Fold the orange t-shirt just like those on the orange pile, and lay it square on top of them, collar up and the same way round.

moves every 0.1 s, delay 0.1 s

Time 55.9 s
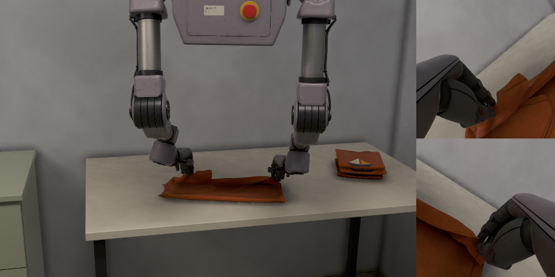C516 R560673705489588547492452587000t516544622i521559625m505557625r489552621l471552609e568588601 L482666698521588542475547415000t515460625i521447626m505449625r489453621l472452609e459584595

R500503498503500500500 L500513492502501500500t504467484
R500502499 L500512494
R500502499502500501500 L499510495
R500502498502500501500 L500509496501500499500
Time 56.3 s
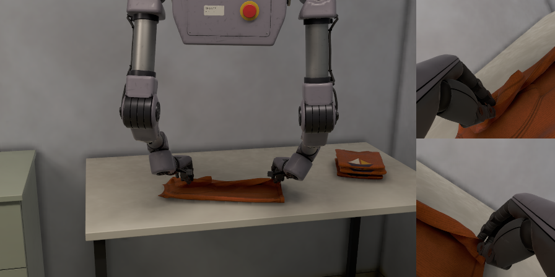C516 R560674704489586550492449586000t516544622i521559625m505557625r489552621l471552609e572588602 L482671695521587544474549417000t515460625i521447626m505449625r489453621l472452609e452585597

R501501499 L500506497
L499502499501500500500
hold
hold
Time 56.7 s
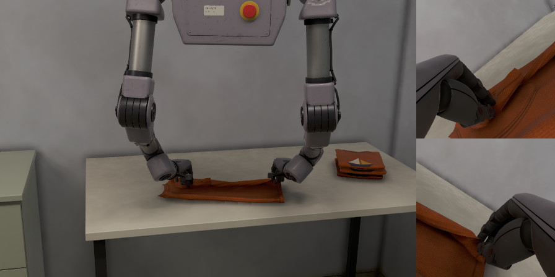C516 R560675704489585552493447585000t516544622i521559625m505557625r489552621l471552609e574588603 L482674694521587545474550417000t515460625i521447627m505449625r489453621l472452609e450585599

hold
hold
R500500499 L500499500
R500499499500500499500t502516493i499488495m500495497r500504501l499504501 L500498499t503475488i499515494m500503497r500495501l499496501
R500498498t500495500i500503499m500508499r499512501l498511501 L500497498t501498497i501494500m500489499r498483502l497486502
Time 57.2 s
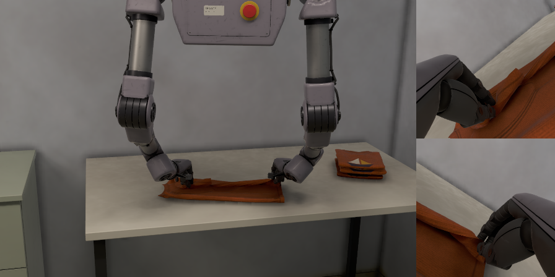C516 R560675704489585552493447585000t516544622i521559625m505557625r489552621l471552609e574588602 L482674694522586546474550417000t515460625i521447627m505449625r489453621l472452609e450585599

R500497498t499475503i502516500m500517500r498523501l496521501 L500497498499500501500t500522500i502481500m500477501r498473501l494472501
R500497498t499469503i502520500m500515500r498524500l495523499 L500497498t500528501i502478500m500475501r498474500
R500496498499500500500t499474502i502518501m500515501 L501496499t500527501i502481499m500482500l497486499
R499496497t500488500i501508500m500508500 L500496499t500512499i501489498m500491499r499492499l499495499
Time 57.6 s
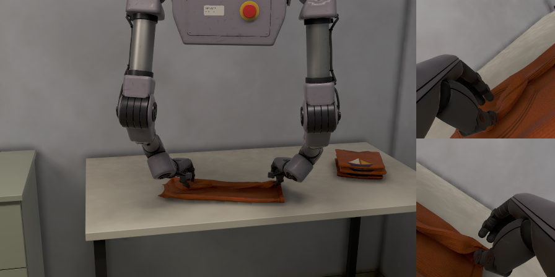C516 R560674703489585552492447585030t515525624i523571625m505571625r487572623l467572610e574588601 L482672693521587545474549417029t515474625i522431627m505429626r487429623l467428611e451585597

R499496498t500497500 L500496498499500501500t500504500l499496499
R499496499 L500496498i500498500m500499500
R500496499 L500496499
R499496498499500500500 L499496500t500499500
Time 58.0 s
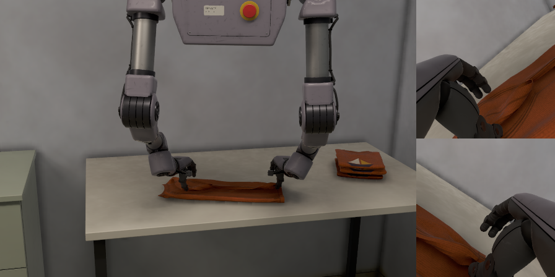C516 R560672702489585551492448585050t515514624i523579625m505579625r486580622l465580609e572588598 L482671692520587544473548416051t515486624i523421625m505420625r486421622l465421610e453584594

R500496499 L500496500
R500496499 L500496499
R500496499 L500496499499500500500
R500496499499500499500 L500496499
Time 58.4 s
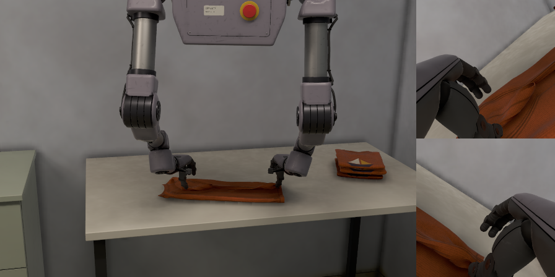C516 R560670702489586550492449586050t515514625i523579625m505579625r486580622l465580609e570587596 L482669692520587544473548417050t515486625i523421626m505420625r486421622l465420610e454583593

R500496500 L500496500
R500496500 L500497500500500501500
R500497500 L500498500
hold
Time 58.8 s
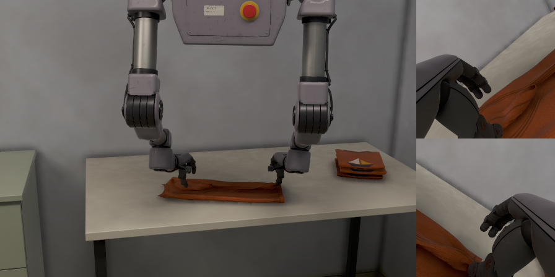C516 R560669701490586549492450586050t515514625i523579625m505579625r486580622l465580609e567587594 L481667692520588543473547416050t515486625i523421626m505420625r486421622l465420610e456583591

hold
L500499500
hold
hold
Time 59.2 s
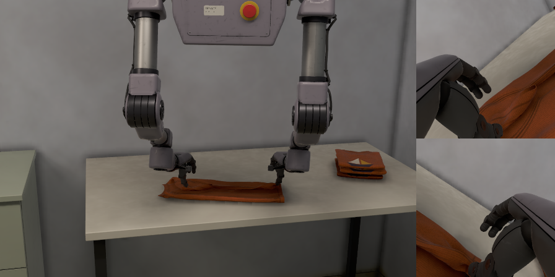C516 R560668701490586549492450586050t515514625i523579625m505579625r486580622l465580609e567587594 L481667692520588543473547416050t515486625i523421626m505420625r486421622l465420610e456583591

R500496500498498501500 L499496500498502500500
R501492499496495501500 L497492501497505500500
R502490499495494500500 L496489501496507500500
R503489499494494499500 L495488501495507501500
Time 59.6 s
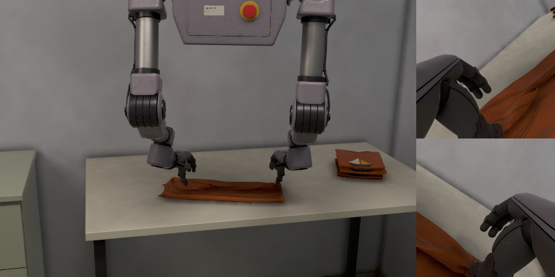C516 R560667701487587547489452587050t515514625i523579625m505579625r486580622l465580609e564587594 L481665692521589540470545416050t515486625i523421626m505420625r486421622l465420610e457582590

R504487498494493499500 L494487501494507501500
R505486498493492500500 L493486502493508501500
R506486498492491500500 L492485503493510502500
R506485499492491500500 L492484504493510502500
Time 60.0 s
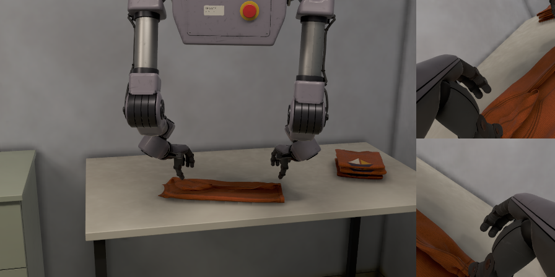C516 R561662700483591537480460589050t515514625i523579625m505579625r486580622l465580609e564586592 L479660692524592530460538416050t515486625i523421626m505420625r486421622l465420610e456582590

R506485498492491499500 L491484503494509502500
R507485497493491498500 L490484502495508503500
R507485496494491498500 L490484503496508504500
R507485497495491497500 L491485504496508504500
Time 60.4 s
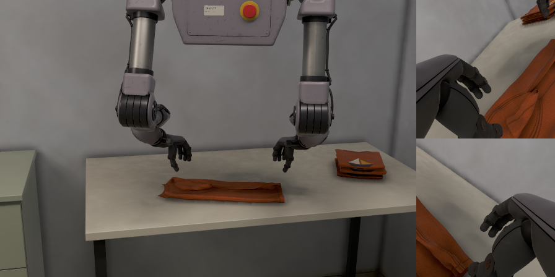C516 R564655698480595524467471590050t515514625i523579625m505579625r486580622l465580609e568587593 L475653693524595518448529420050t515486625i523421626m505420625r486421622l465420610e451583591

R507485497496491496500 L490485505497507504500
R507486497496492497500 L489485505497507504500
R509486496496492497500 L489485504497507504500
R509487496496492497500 L489486505497507504500
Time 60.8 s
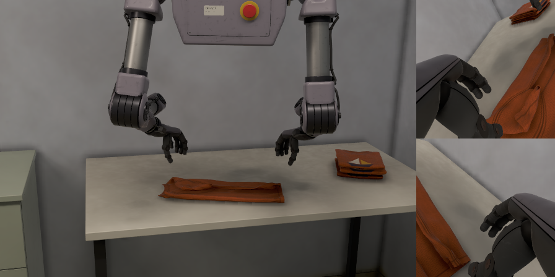C516 R567649696483597515455478587050t515514625i523579625m505579625r486580622l465580609e573587593 L470647694520597511438521425050t515486625i523421626m505420625r486421622l465420610e445583595

R509488496496492497500 L489488506496507503500
R508489497496493497500 L490489506497506503500
R508489497497493497500 L490490505497506503500
R507491497497494498500 L491491504497505503500
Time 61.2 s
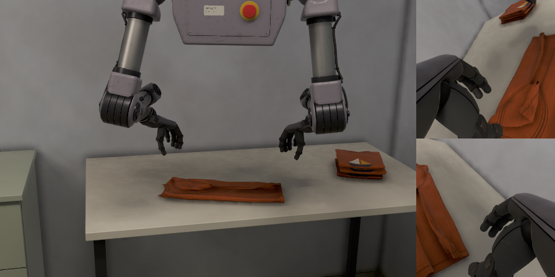C516 R571644694486599508444486582050t515514625i523579625m505579625r486580622l465580609e578586594 L466642696515599505430514431050t515486625i523421626m505420625r486421622l465420610e438584600

R507493497497495498500 L492492504498505503500
R506494498497496498500 L494493504499504502500
R503496498498497499500 L496496502499502501500
L498499501
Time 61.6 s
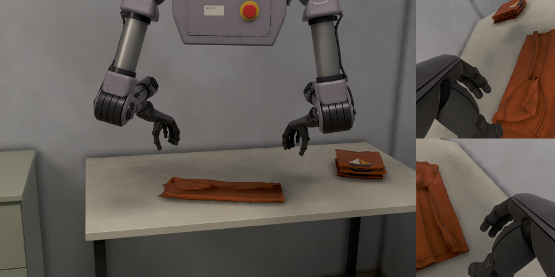C516 R574641693489599502438491578050t515514625i523579625m505579625r486580622l465580609e583586596 L462638698512599501424509435050t515486625i523421626m505420625r486421622l465420610e434583604

hold
hold
R498502504501501500500t500503500i500498500m500498500r500498500l501497500 L503503503500499500500t500498500i500502500m500501500r500502500
R496505508501502500500t500507500i500495500m500495500r500494500l501494500 L507506506500498500500t500495500i499506500m500505500r500506500l501504500
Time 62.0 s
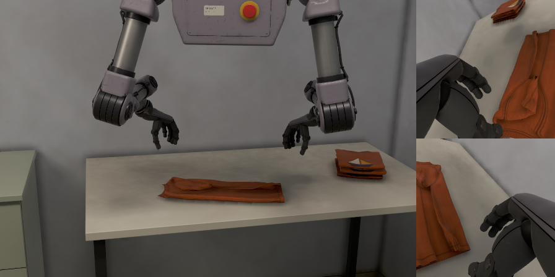C516 R574640693489599502437492577050t515514625i523579625m505579625r486580622l465580609e583586596 L462638698511599500424509436050t515486625i523421626m505420625r486421622l465420610e433583604

R494507511501503500500t500510500i499492500m500492500r501491500l502491500 L510508508501498499500t500491500i499509500m500508500r501509500l501507500
R494508512501503500500t500511500i499490500m500490500r501489500l502490500 L511510508501497499500t500489500i499510500m500511500r501510500l502510500
R492510512501503501500t500511500i499489500m500489500r501489499l502489500 L511512508501496500500t500489500i499511500m500511500r501511500l502510500
R492511513501504501500t500510500i499489500m500489500r501494499l501495500 L513513509501496500500t500489500i499506500m500511500r501506500l502510500
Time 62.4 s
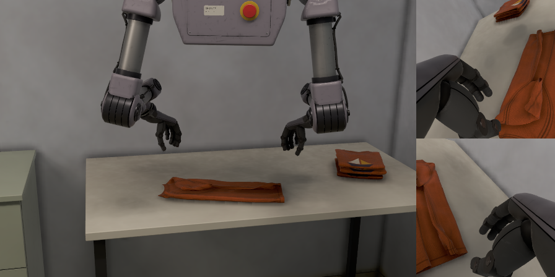C516 R572643697489599503440490579033t515523625i523572625m505571625r487571622l467571609e578588599 L465641701512599501426510433034t515478625i523429626m505428625r487429622l467427610e440586606

R491513513501504500500t501507498i500496499m500498499r500495500l501496500 L513514509501496499500t500496500i499507500m500505500r501506500l501505500
R491513513501504500500t500499500i500499500m500499500r500499500l500499500 L513514508501496499500t500496500m500505500r500504500l501505500
R491514513501504500500t500501500i500498500m500498500r500496500l501497500 L513516508501496500500t500498499i500504499m500501500
R492515513501505501500t500505499i500497500m500498500 L514517507501496500500t501492498i500505498m500503499
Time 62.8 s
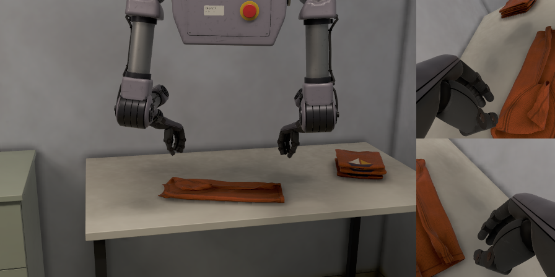C516 R568648703488599505444489582016t515532624i522563625m505564625r488564622l468564609e572589604 L471647705513599503431511429016t515469625i522438626m505438625r488438622l468436610e449588609

R491516512501505501500t502518494i499491497m500495498 L514518506501495499500t500500499i500501500m500501500
R490517510501505501500t500501500i500499500m500498500 L513518506501495499500t500500501i500499500
R491517510501505500500t500502500i500498500m500499500 L513519505501495499500i500498501
R491518509501505500500t499490503i500504502m500501501 L513519504501495500500
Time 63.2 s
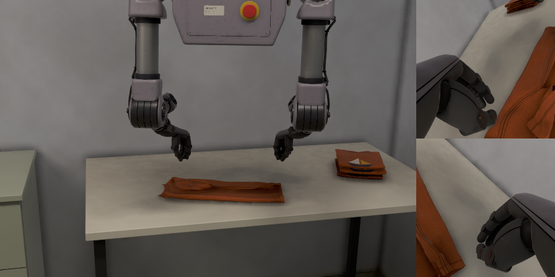C516 R565655708487599507450487586001t516542621i521557624m505560624r488561621l469562609e567589609 L476655708514599505436513425011t515466624i522441625m505440625r488439622l469438610e456588611

R491518508502505500500t500499500i500499500m500499500 L513520502501495501500
R491519507502504499500t499496501i500502500m500500501 L513520502501496501500
R492519506501504498500i500501500 L512520501501496501500
R492519505500504498500 L511519501501496501500
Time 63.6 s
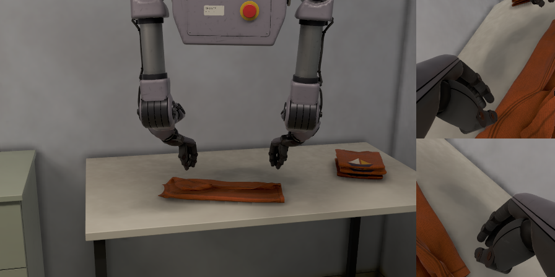C516 R561663711488599510456486589008t515536623i522559625m505560625r488561621l469562609e563589613 L482663709513599507441514421012t515466625i522440626m505440625r488439622l469438610e463589613

R492518504501504499500 L510519499501496501500
R493517502501503499500 L508517498501497501500
R495514499500502499500 L504515496501498501500
R497512496500502499500 L502513494
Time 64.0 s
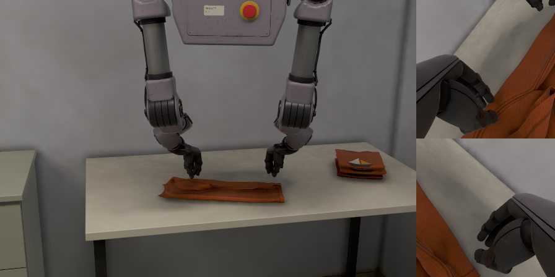C516 R558671713490599511461486591011t515534624i522561625m505560626r488561621l469562609e560589617 L486671709511599509445514418012t515466625i522440626m505440625r488439622l469438610e468588615

R499510492 L501511491500499501500
R500509490 L500508489
R500505491 L500505489
R500502492 L500501491
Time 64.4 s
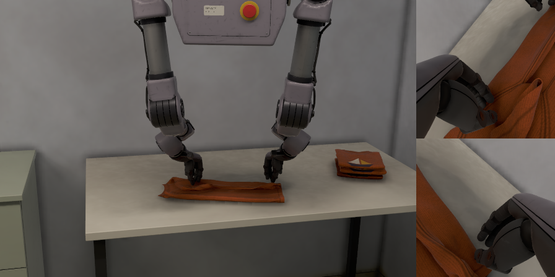C516 R557675710491599512462486592011t515534624i522561625m505560626r488561621l469562609e559589616 L487676705510599510446514417012t515466625i522440626m505440625r488439622l469438610e468588614

R499501492 L500500490
R500501491 L500500489
R499500492 L500500489
R499501493 L501500490
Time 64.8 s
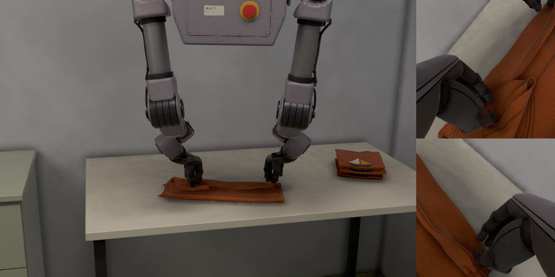C516 R557676707491599512462486592011t515534624i522561625m505560626r488561621l469562609e559589613 L487676701510599510446514417012t515466625i522440626m505440625r488439622l469438610e469588610

R499502492 L501501490
R500501492 L501500490
R499500492 L501500489
R499501492 L501501490
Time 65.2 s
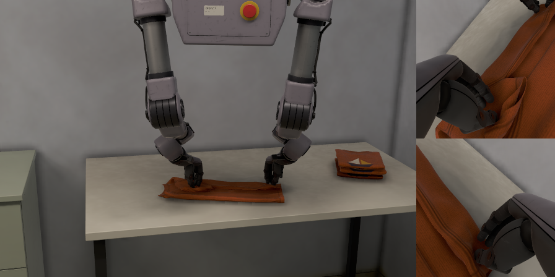C516 R556676704491599512462486592011t515534624i522561625m505560626r488561621l469562609e558589610 L487676697510599510446514417012t515466625i522440626m505440625r488439622l469438610e469587606

R499501492 L501501491
R499501493 L501500490
R499501492 L502500489
R500501492 L502501490
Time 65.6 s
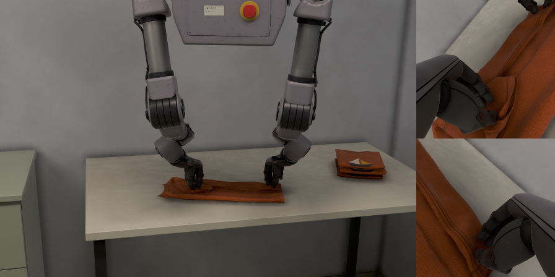C516 R556677700492599512462486592011t515534624i522561625m505560626r488561621l469562609e558588607 L487676692510599510446514417012t515466625i522440626m505440625r488439622l469438610e470586603

R500501492 L501501490
R500501493 L501500490
R499501492 L502500490
R499501492 L502501490
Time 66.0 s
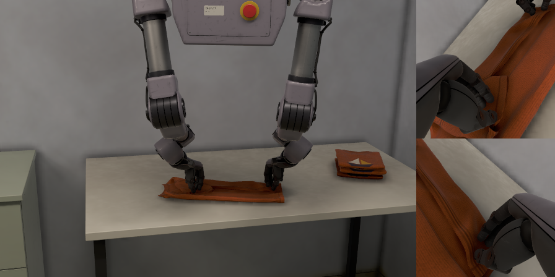C516 R556677697491599512462486592011t515534624i522561625m505560626r488561621l469562609e558588604 L488676688510599510446514417012t515466625i522440626m505440625r488439622l469438610e470585599

R499501492 L502501490
R499500493 L502499490500500499500
R501493493500498501500 L502492491499502498500
R502485493499497503500 L501485492498503498500
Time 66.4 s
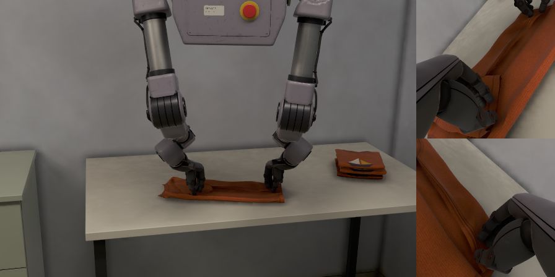C516 R555677694492599512462486592011t515534624i522561625m505560626r488561621l469562609e557588602 L489676684510599510446514417012t515466625i522440626m505440625r488439622l469438610e471584596

R502480495498496503500 L499481496498504498500
R502481496498495502500 L498481498498505499500
R503481498498495501500 L496481501498505499500
R505480499498495500500 L495481501498505500500
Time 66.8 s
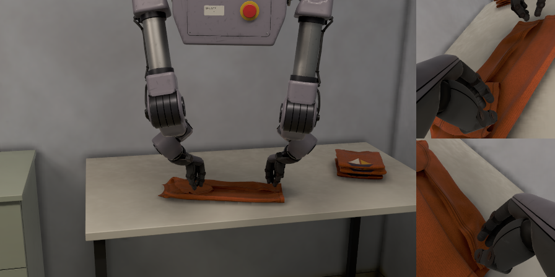C516 R556670691488599509458486590011t515534624i522561625m505560626r488561621l469562609e559587597 L489669682513599507442513420012t515466625i522440626m505440625r488439622l469438610e470582592

R506480499498495500500 L494481502498505500500
R508481499498495500500 L492481503498505500500
R510481500498495500500 L491481506498505500500
R511480502498495501500 L490481507498505500500
